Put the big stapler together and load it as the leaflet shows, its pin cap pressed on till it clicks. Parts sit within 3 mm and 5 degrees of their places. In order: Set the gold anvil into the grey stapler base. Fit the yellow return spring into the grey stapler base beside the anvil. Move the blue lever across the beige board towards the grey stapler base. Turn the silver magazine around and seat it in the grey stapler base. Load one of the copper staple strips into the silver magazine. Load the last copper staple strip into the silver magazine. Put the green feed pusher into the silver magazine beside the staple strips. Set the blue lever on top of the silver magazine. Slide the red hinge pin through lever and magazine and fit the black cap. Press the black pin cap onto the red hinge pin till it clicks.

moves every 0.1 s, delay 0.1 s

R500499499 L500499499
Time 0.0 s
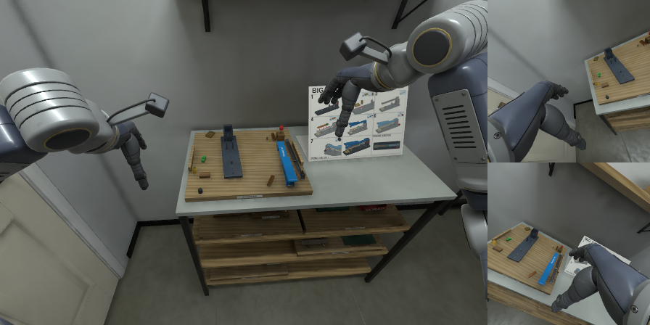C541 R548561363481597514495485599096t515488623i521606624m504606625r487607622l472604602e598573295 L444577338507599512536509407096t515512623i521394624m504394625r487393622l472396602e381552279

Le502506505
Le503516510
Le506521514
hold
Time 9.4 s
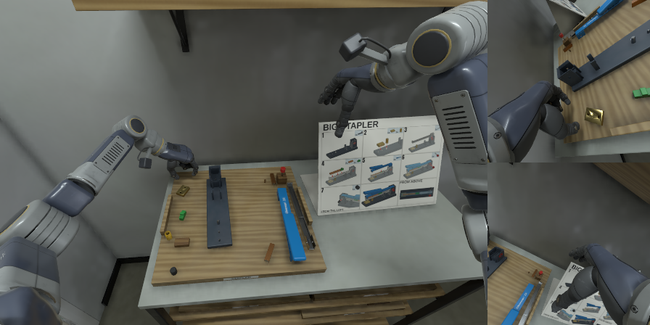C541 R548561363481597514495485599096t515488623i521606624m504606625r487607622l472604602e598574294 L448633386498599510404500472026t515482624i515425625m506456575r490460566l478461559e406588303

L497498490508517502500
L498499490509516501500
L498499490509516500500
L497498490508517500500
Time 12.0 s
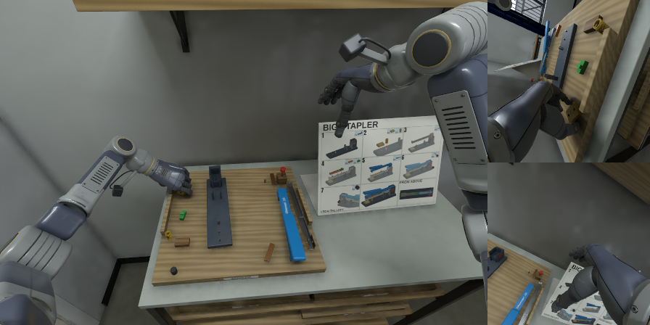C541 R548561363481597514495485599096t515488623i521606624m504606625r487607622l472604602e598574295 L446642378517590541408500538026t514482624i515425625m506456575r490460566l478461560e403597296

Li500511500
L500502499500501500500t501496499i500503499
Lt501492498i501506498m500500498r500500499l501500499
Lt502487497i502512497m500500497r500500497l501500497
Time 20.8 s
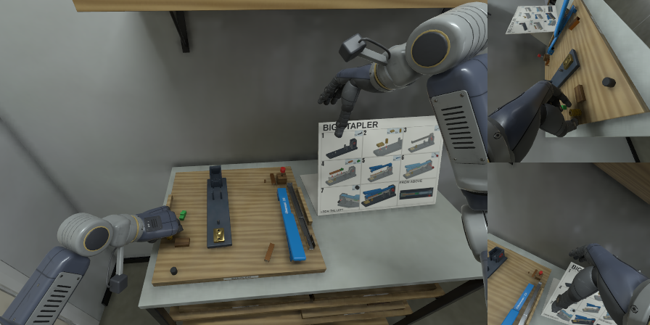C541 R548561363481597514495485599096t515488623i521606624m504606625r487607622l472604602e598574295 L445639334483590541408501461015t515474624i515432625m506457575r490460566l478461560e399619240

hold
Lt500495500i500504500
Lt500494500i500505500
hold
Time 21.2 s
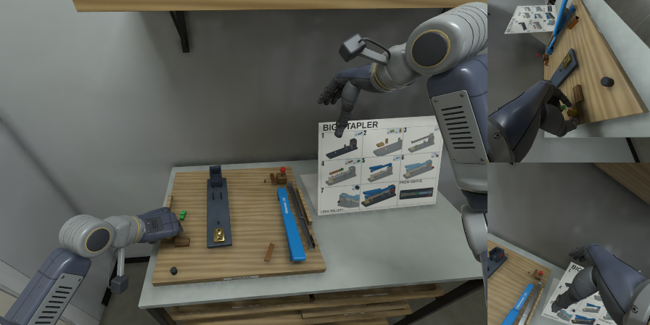C541 R548561363481597514495485599096t515488623i521606624m504606625r487607622l472604602e598574295 L445640334484590541408501461012t515472624i515433625m506457575r490460566l478461560e399619239

Lt500495500i500505500
Lt500496500i500505500
Lt500496500i500505500
Lt500499500i500501500
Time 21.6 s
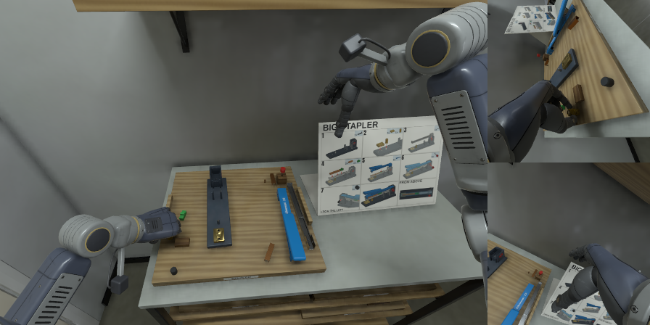C541 R548561363481597514495485599096t515488623i521606624m504606625r487607622l472604602e598574295 L445640334484590541408501461004t515467625i515439626m506457575r490460566l478461560e399619239

Lt501494498i501506498m500500499r500500499l501500499
Lt502489496i502511496m500500497r500500497l501500497
Lt502486495i503514495
Lm500500497r500500497
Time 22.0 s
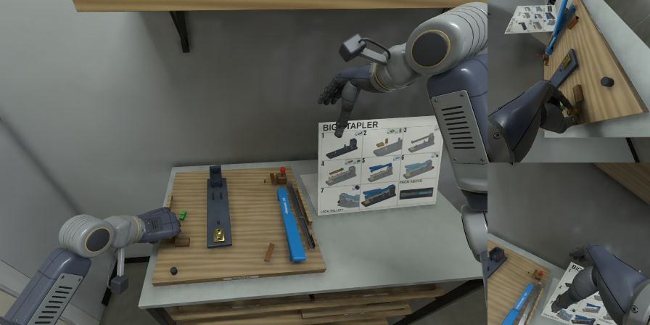C541 R548561363481597514495485599096t515488623i521606624m504606625r487607622l472604602e598574295 L445640334484590541408501461002t515466624i516441625m507457573r490460565l479461558e399619239

Lt502486496m500500497r500500497l501499497
Lm500500497
Lm500500497r500500497
Li501513495m500500497r500500497l500500498
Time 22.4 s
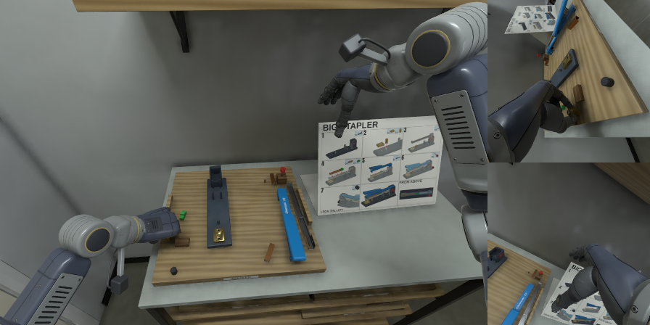C541 R548561363481597514495485599096t515488623i521606624m504606625r487607622l472604602e598574295 L445640334484590541408501461001t515465624i517441625m507457569r490460561l479460555e399619239

L501499499
L503492500m500500497r500499497l500500498
L507485501500499500500
L517485503500497500500m500500497l500499499
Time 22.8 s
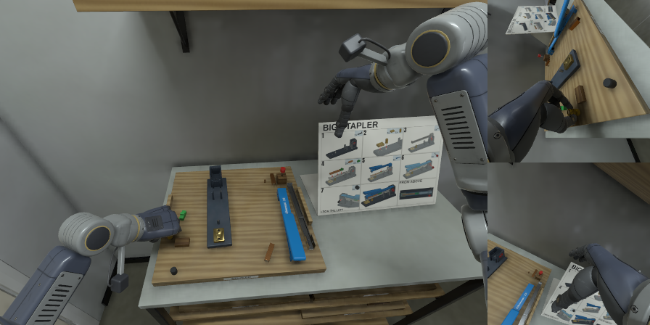C541 R548561363481597514495485599096t515488623i521606624m504606625r487607622l472604602e598574295 L446637334483590541408501461002t515466624i516441625m507456566r490460558l479460553e399618241

L528488506500495500500
L537489509500494500500m500499498r500499499l500499499
L542489510500494500500
L543489510500493500500
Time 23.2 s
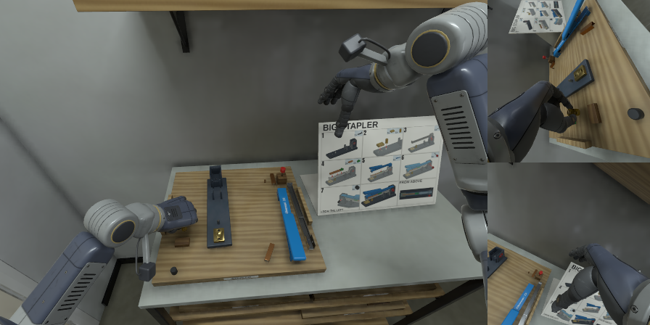C541 R548561363481597514495485599096t515488623i521606624m504606625r487607622l472604602e598574295 L459632337480590539411500455002t515466624i516441625m507456563r490459557l478459552e400620253

L541490510501493500500r500499499l500499499
L537491509501494500500
L531493506501496499500
L521500504501497499500e510497520
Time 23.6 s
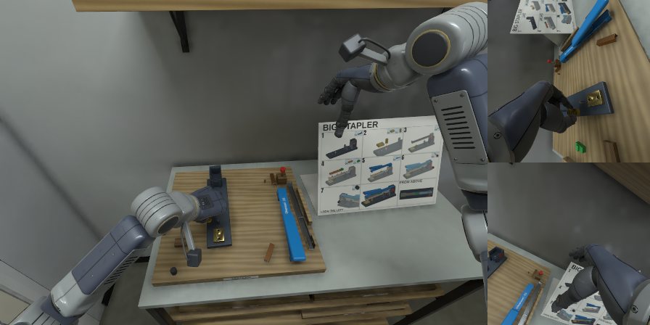C541 R548561363481597514495485599096t515488623i521606624m504606625r487607622l472604602e598574295 L476628342477590537416500446002t515466624i516441625m507455563r490458556l478458551e407620272

L511505502
L505505500
L502502499
L500500499500500500500
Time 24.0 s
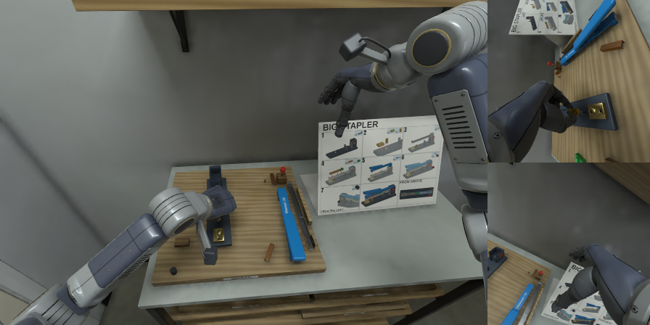C541 R548561363481597514495485599096t515488623i521606624m504606625r487607622l472604602e598573295 L480630343476590537417501444002t515466624i516441625m507455563r490458556l478458550e411619278

L500500499
hold
hold
Lt503486495r499499500
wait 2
L499501499501500500500
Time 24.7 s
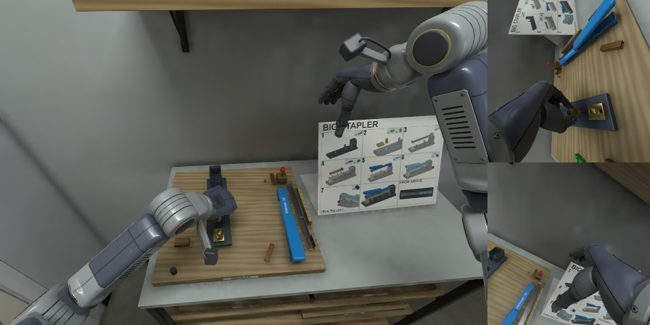C541 R548561363481597514495485599096t515488623i521606624m504606625r487607622l472604602e598573295 L480630343476590537417501444002t515465624i516441625m507455563r490457556l478458550e411619278

L499503500503500499500
L499505500
L499506499502500500500
L499507499501500500500
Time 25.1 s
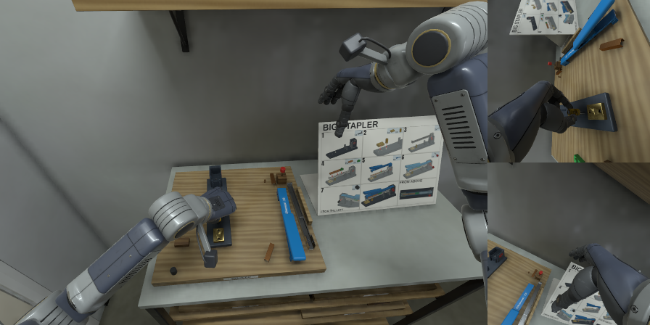C541 R548561363481597514495485599096t515488623i521606624m504606625r487607622l472604602e598573295 L480631343477589539417503444002t516465624i516441625m507455563r490457556l478458550e411621275

L500507499
L499507499
L499506499
L500504499
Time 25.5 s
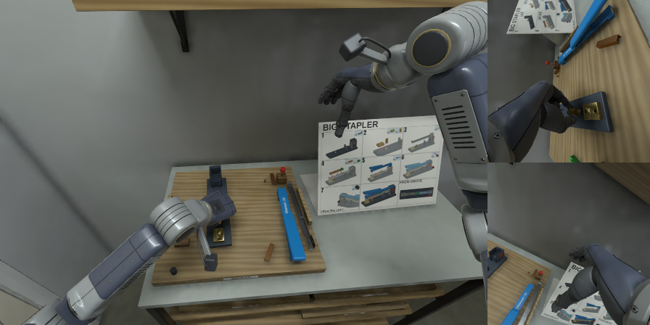C541 R548561363481597514495485599096t515488623i521606624m504606625r487607622l472604602e598573295 L480635343477589540417503444002t516465624i516441625m507455563r490457556l478458550e411622272

hold
hold
hold
Rr500499500
Ri501500500m501500500r500480501l501492504
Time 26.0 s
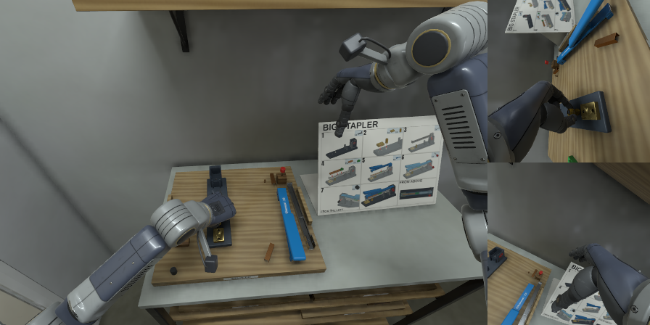C541 R548561363481597514495485599096t515488623i521606624m504606625r487607622l472604602e598573295 L480636343477589540417503444002t516465624i516441625m507455563r490457556l478458550e411623271

Ri502500500m502500500r501448487l503463506
Rr502437457l507439486
Ri502500500r502457447l506445457
Rr502485460l504473453
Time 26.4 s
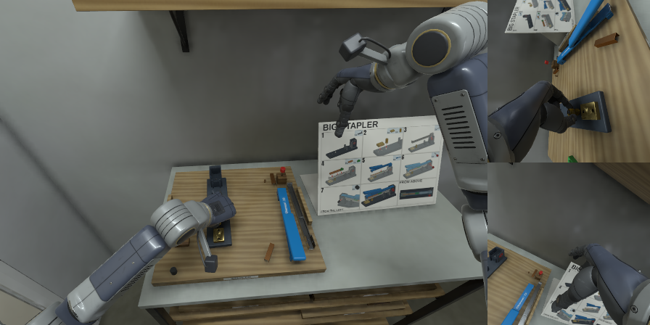C541 R548561363481597514495485599096t515488623i523605624m506606625r489545595l476553601e598573295 L480636343477589540417503444002t516465624i516441625m507455563r490457556l478458550e411623271

Rr501498486l501496471
Rr500500498l500501491
Rr500500497l501500497 Lt502490497i501509497
Rr500500498 Lt501496499i501503499
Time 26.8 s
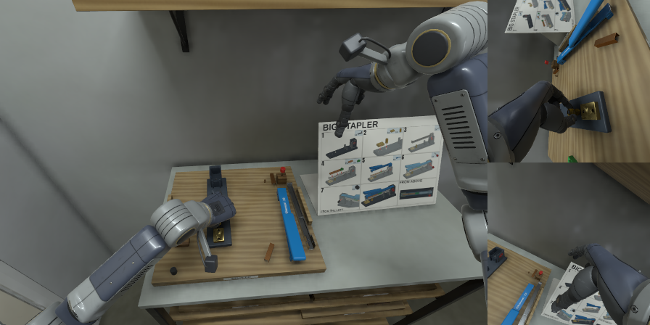C541 R548561363481597514495485599096t515488623i524605624m506606625r490540570l479539561e598573295 L480636343477589540417503444002t516465624i516441625m507455563r490457556l478458550e411623271

Rr500500498l500500499 Lt500501500i500499500
Rr500500498 Lt500502500i500498500
Lt500503500i499497500
Lt500504500i499496500
Lt500505500i499496500m500499503r500502503l500502504
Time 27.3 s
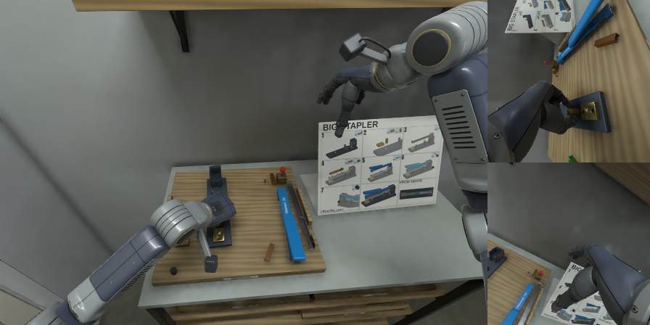C541 R548561363481597514495485599096t515488623i524605624m506606625r490540566l479539560e598573295 L480636343477589539417503444007t515468624i516437625m507455563r490457556l478458550e411623271

Lm500501504r501503504l500501503
Li500498500m500501508r500501505l501502506
Lm500500505r500501503l501501502
R500500498t500504501i500493501m500496500 L499498499t500501500m499500504l501502503
